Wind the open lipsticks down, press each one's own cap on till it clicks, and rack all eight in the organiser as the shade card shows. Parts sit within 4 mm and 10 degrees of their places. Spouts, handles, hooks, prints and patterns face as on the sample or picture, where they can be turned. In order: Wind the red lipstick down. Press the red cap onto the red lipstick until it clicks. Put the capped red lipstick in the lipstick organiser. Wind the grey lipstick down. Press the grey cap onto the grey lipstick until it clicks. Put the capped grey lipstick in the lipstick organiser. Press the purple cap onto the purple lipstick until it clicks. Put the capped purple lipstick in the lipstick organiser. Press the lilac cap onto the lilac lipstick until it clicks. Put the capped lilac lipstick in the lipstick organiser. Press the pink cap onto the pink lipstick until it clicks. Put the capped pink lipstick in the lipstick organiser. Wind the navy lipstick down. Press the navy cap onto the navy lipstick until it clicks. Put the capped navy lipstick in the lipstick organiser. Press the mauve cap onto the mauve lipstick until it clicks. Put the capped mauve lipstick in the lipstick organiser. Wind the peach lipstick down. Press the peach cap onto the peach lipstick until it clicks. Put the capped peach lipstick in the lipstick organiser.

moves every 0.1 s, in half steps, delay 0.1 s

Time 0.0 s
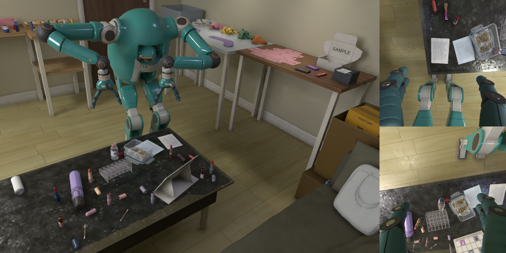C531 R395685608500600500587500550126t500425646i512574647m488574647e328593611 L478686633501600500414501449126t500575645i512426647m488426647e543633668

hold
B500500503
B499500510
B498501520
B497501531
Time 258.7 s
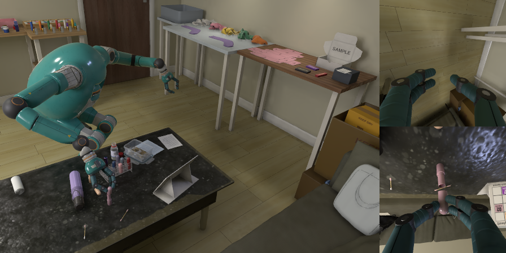C531 R421732490554574460562496578012t500486645i512513646m488517646e327649516 L485716740549586512574451546027t500523645i512479646m488479646e401678782

R498510502
R497506504
R495502503
R495500505
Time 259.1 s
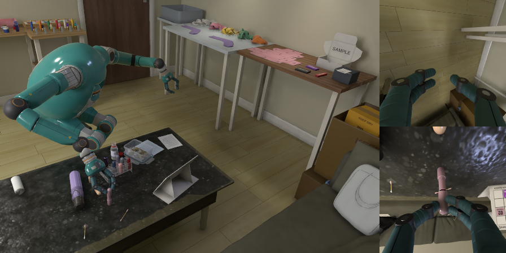C531 R420733491554574460563496578012t500486645i512513646m488516646e326650516 L485716740549586512574451546027t500523645i512479646m488479646e401678782

R495502505498500498500
R495504505495500495500
R495506503491500492500
R497506504492500490500
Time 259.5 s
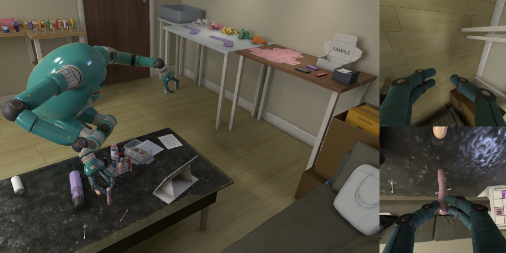C531 R419733492557570457562497578012t500486645i512512646m488516646e322654518 L485716740549586512574451546027t500523645i512479646m488479646e401678782

R497506504492500490500
hold
hold
hold
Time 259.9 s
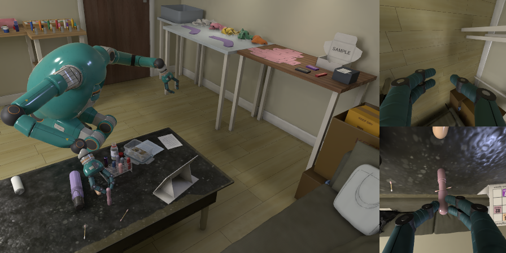C531 R419734492560566455562497578012t500486645i512512646m488516646e319660520 L485716740549586512574451546027t500523645i512479646m488479646e401678782

hold
R498508500492500490500
R496518501483500482500i500498500m500494498
R495524505483500482500
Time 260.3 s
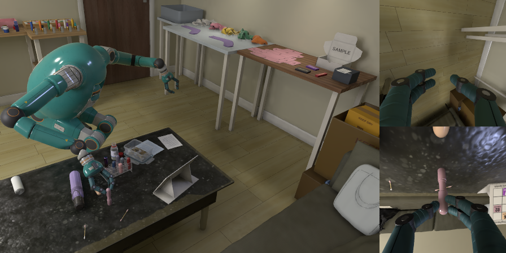C531 R419736492564559451562498578012t500486645i512512646m488516646e315668524 L485716740549586512574451546027t500523645i512479646m488479646e401678782

R497526506485500485500
R499522504490500490500
R500516502
R500508500
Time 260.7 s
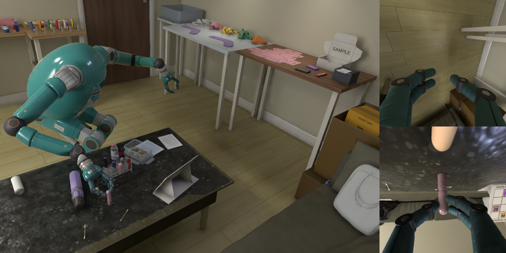C531 R418740493568550447562499579012t500486645i512512646m488516646e311681531 L485716740549586512574451546027t500523645i512479646m488479646e401678782

hold
hold
R498500500t500504499i500499500m500495499
Rt500501500m500498500
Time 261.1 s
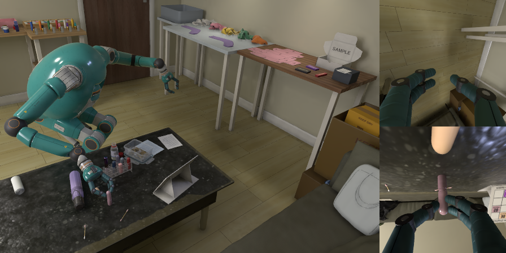C531 R418740493568550447562499579012t500486645i512512646m488517646e311681531 L485716740549586512574451546027t500523645i512479646m488479646e401678782

R500498500t500499500i500501500m500501500
Rt500498500i500502500m500502500
Rt500497500i500504500m500503500
R500498500t500496500i500505500m500504500
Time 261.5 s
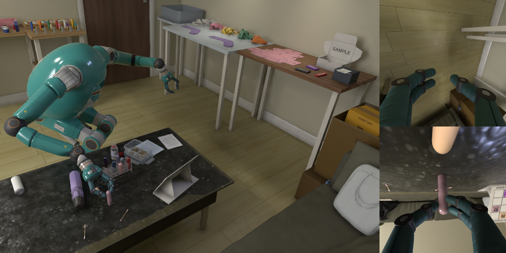C531 R418740493568551447562499579016t500483646i512514646m488519646e311681531 L485716740549586512574451546027t500523645i512479646m488479646e401678782

R498492502t500494500i500507500m500504500
R495484503m500501500
R493468505504502503500i500504500
R493460505508502510500
